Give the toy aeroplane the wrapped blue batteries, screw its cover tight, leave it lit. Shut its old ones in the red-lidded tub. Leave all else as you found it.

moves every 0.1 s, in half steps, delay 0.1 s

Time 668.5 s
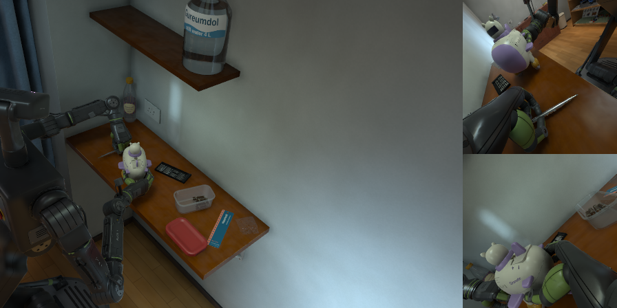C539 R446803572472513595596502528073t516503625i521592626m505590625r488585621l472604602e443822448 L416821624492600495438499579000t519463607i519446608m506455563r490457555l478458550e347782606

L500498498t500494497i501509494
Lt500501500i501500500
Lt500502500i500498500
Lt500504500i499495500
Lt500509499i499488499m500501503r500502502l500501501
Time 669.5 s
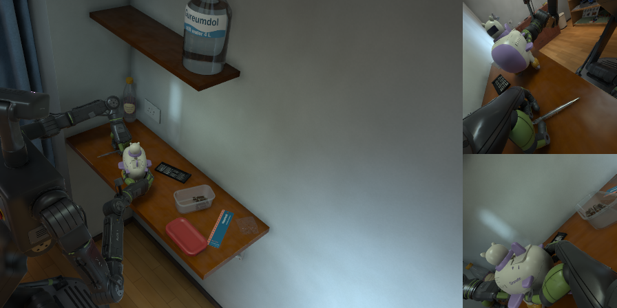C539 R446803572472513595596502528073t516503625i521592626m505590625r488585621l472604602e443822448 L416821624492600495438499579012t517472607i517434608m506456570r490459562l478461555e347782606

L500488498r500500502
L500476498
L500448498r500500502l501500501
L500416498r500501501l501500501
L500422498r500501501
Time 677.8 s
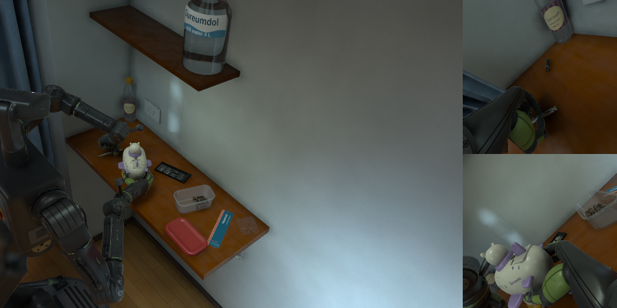C539 R447803572471513595596503528073t516503625i521592626m505590625r488585621l472604602e443822449 L411821620500600500562500421000t517465606i519446608m507456566r490458559l478460554e355750612

L500498498t501489495i502510493
L500494498t502483491i503516489
L500474498t503482489i504518487m500499498r500499498l500499498
L500456498e496474501
L500464498m500499497r500499498
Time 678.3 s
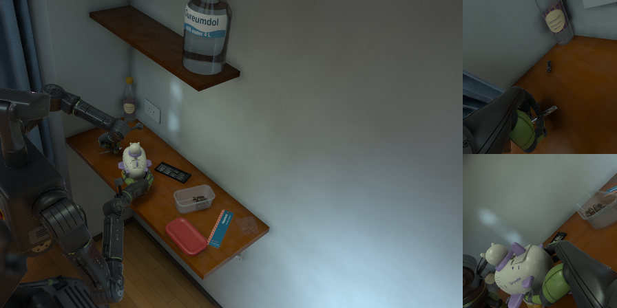C539 R447803572471513595596503528073t516503625i521592626m505590625r488585621l472604602e443822449 L411817620500600500562500421000t518463606i519446608m507456565r490458558l478459553e355749612

Ll500499499
Lt502483490r500499499
hold
hold
hold
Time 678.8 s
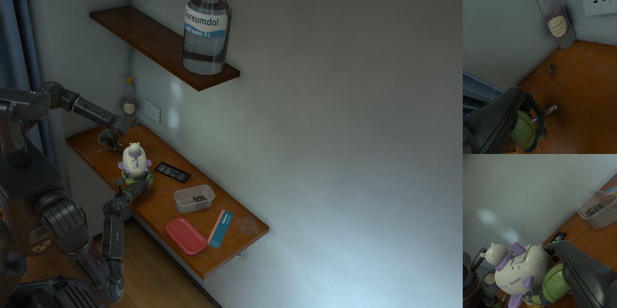C539 R447803572472513595596503528073t516503625i521592626m505590625r488585621l472604602e443821448 L411815620500600500562500421000t518463606i519446608m507455563r490457556l478458551e355746612

L502448498e501448496
L501396496e500400488
L501374496e495388481
L499378496500504500500e490400475
L496380503498510500500e479420479
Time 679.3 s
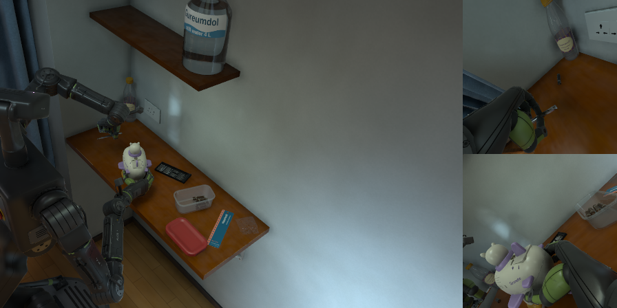C539 R447803572472513595596503528073t516503625i521592626m505590625r488585621l472604602e443822449 L411794620500600501562500421000t518463606i519446608m507455563r490457556l478458551e354730610

L491390509498522500500e464450489
L484428527500542500500
L476472540502562500500
L472514545500570500500
L472542545500572500500
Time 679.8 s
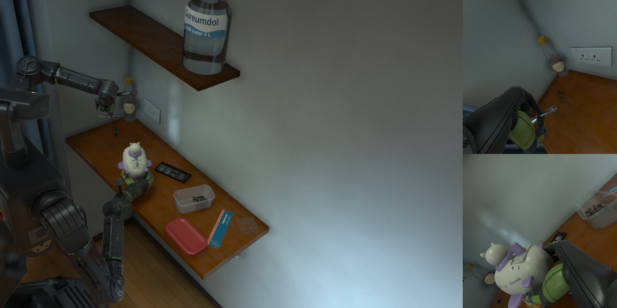C539 R447803572471513595596503528073t516503625i521592626m505590625r488585621l472604602e443822449 L408776627500600500529500404000t518463606i519446608m507455563r490457556l478458551e341718608

L473568547502572500500e407550512
L472584545502572498500e410556506
L474598542500568498500i504518486e419562502
L476606540502564500500e437560499
L477610538502560500500e451554497
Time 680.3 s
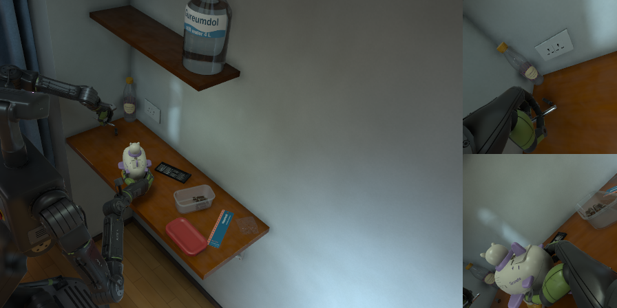C539 R446803572472513595596502528073t516503625i521592626m505590625r488585621l472604602e443822449 L401797639500600500464500407000t518463606i519446608m507455563r490457556l478458551e318732611

L480608531500552498500e463556497
L487586518500532498500e484546500
Rt505554487i499463495m500480497 L495560505e498530502
L500536498502500500500e507514503
L500522498
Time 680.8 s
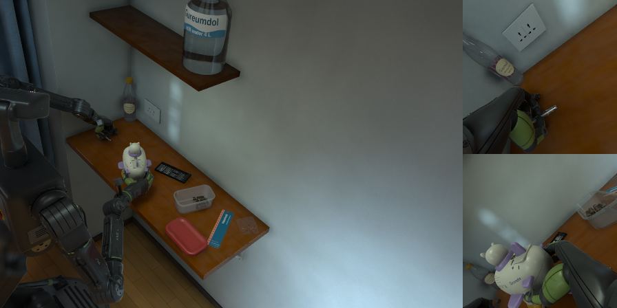C539 R446803572472513595596502528073t516503625i522592626m504590625r488585621l472604602e443821449 L398820645500600500437500422000t518463606i519446608m507455563r490457556l478458551e311744611

L500510498
hold
Lt501483491
hold
Lt501487494i503514490
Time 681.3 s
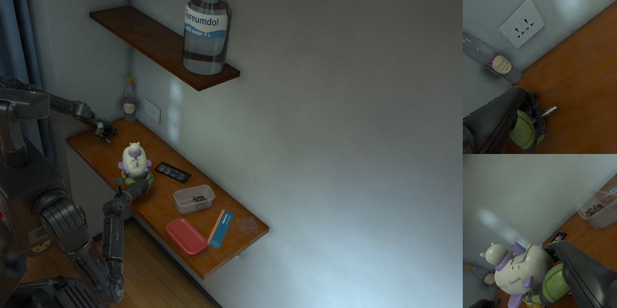C539 R446803572472513595596502528073t516503625i522592626m504590625r488585621l472604602e443822448 L398823645500600500437500422000t518463606i519446608m507455563r490457556l478458551e312745611

Lt501496498i501506497
Lt500501500i500499500
Lt501503500i500497500
Lt500505500i499495499
Lt500510501i499489499m500501505r500502503l501502503
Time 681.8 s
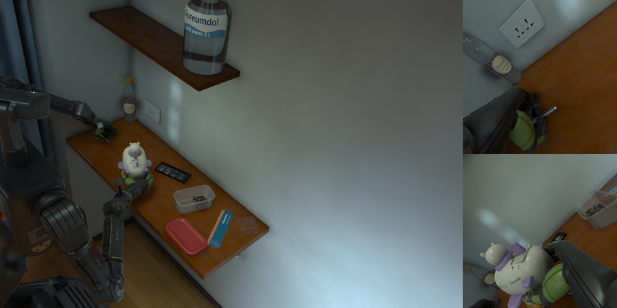C539 R446803572472513595596502528073t516503625i522592626m504590625r488585621l472604602e443822449 L398823645500600500437500422001t518465606i519444608m507455563r490457556l478458551e312745611

Lt500508501m500500506r500501503l500501503
Lt499503500i499494500m500500506r500502506l501502505
Lm500500506r500501503
Ll500500503
L500494498m500501504r500500502l500500502
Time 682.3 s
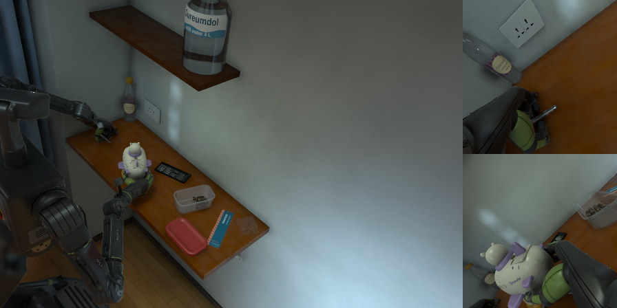C539 R446803572472513595596502528073t516503625i522592626m504590625r488585621l472604602e443822449 L398823645500600500437500422012t517472606i517434608m507456571r490459562l479460556e312745611

L500484498
L499468496r500500502
L501452496r500500502l501500501
L499444496r500500502
L500460498
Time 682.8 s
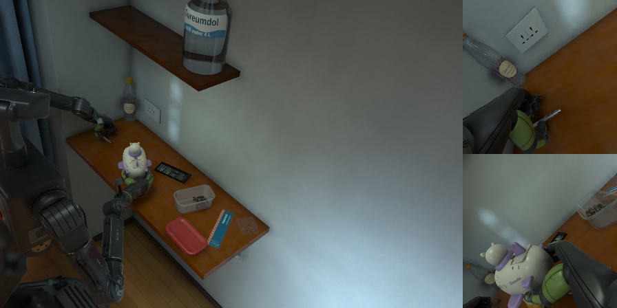C539 R446803572472513595596502528073t516503625i522592626m504590625r488585621l472604602e443822449 L398815645500600500438500422011t517472606i517434608m507457574r490459564l479460558e310743610

Lr500501501l500501501
L500498498
hold
hold
hold
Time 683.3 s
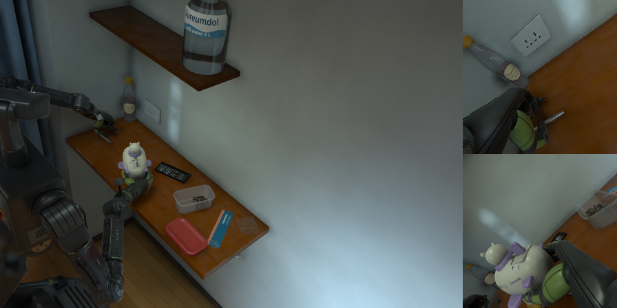C539 R446803572472513595596502528073t516503625i522592626m504590625r488585621l472604602e443822449 L398812645500600500438500422011t517472606i517434608m507457574r490460566l478461560e309742610

Lt504498501i500497502m499500501
Lt525486503i499479509m499501515r500501504l501500501
Lt543468496i501453508m497472546r498491534l500500514
Lt544452482i503437494m498419545r494450554l492478540
Lt524444469i509445481m499397516r492405534l482437538
Rt503554487 Lt498450467i509468482m501420488r492404499l481422515
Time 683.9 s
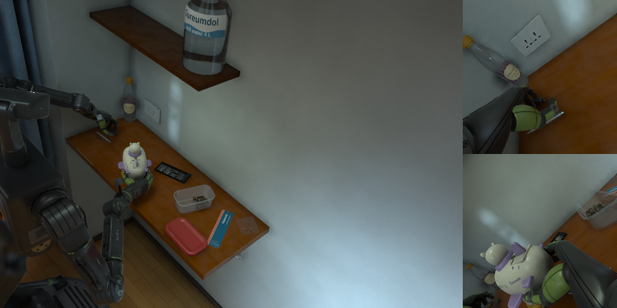C539 R446803572472513595596502528073t516503625i522592626m504590625r488585621l472604602e443822449 L398812645500600500438500422027t565436600i518379613m503409627r486438613l477454588e309742610

Lt487469479r498439477l486437487
Lt489488493i501501501m500493494l496472483
Lt496507507i494524519m499521512r502504503l499492493
Lt495522513i491555529m499568514r503545521l502515509
Lt485536513i492580522m501596482r506590505l511559513
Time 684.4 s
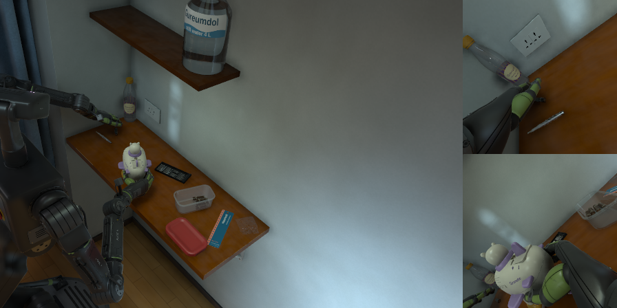C539 R446803572472513595596502528073t516503625i522592626m504590625r488585621l472604602e443822449 L398812645500600500438500422018t556400578i522371610m504365616r483361603l459380588e309742610

Lt472544503i497571508m503578455r507590466l517579483
Lt472538495m502538453r505557447l514561461
Lm501508476l510525461
Lt489513498i500503499m500501492l504503484
Lt494504497i500503499r500501496l501500495
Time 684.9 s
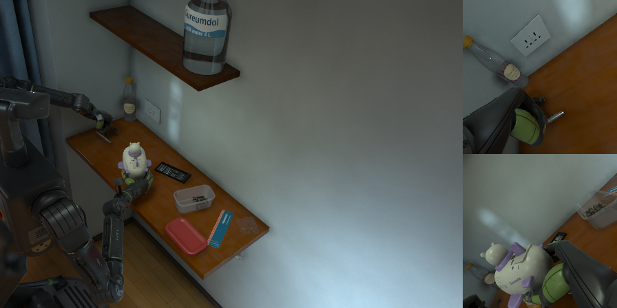C539 R446803572472513595596502528073t516503625i522592626m504590625r488585621l472604602e443822449 L398812645500600500438500422000t526453583i517449626m506456576r490459568l477461563e309742610

L512472488505502503500t497502498i500503499l500500497
L534428473511504508500e525466504
L554400457514504510500t499500498e548450507
L567398449514504512500e564446507
L577410444512504510500e580446504
